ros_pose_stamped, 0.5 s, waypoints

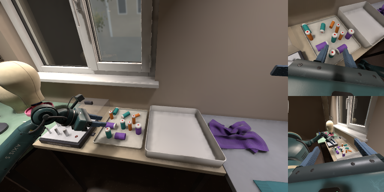R 235 -274 430, 58 81 -7, 81 -57 17, 110. L 494 166 144, 43 -63 -64, -83 -56 0, 47. Base. Camera 119 -9 492, 86 -9 -50, -10 -99 0
right_pose: {position: {x: 0.2349, y: -0.2741, z: 0.4297}, orientation: {x: -0.620, y: -0.388, z: -0.631, w: 0.259}}
right_gripper: {position: 0.1100}
left_pose: {position: {x: 0.4938, y: 0.1658, z: 0.1436}, orientation: {x: 0.800, y: -0.425, z: 0.375, w: 0.197}}
left_gripper: {position: 0.0467}
base: {forward: 0.0000, left: 0.0000, turn_left: 0.000}

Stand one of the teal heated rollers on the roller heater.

left_pose: {position: {x: 0.5085, y: 0.1555, z: 0.0546}, orientation: {x: 0.800, y: -0.425, z: 0.375, w: 0.197}}
base: {forward: -0.0002, left: 0.0002, turn_left: 0.000}
